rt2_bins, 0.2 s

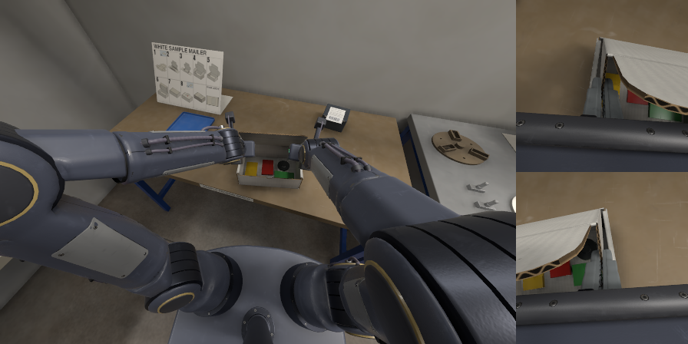R 458 -106 150, 64 0 -77, -7 -100 -6, 2. L 458 110 151, 64 1 -77, 8 -100 5, 2. Base. Head 6 54. Camera 43 8 613, 58 6 -81, 10 -99 0

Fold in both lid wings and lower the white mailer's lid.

0 123 128 118 126 105 130 255 122 129 118 131 107 126 255 128 128 128 128 128
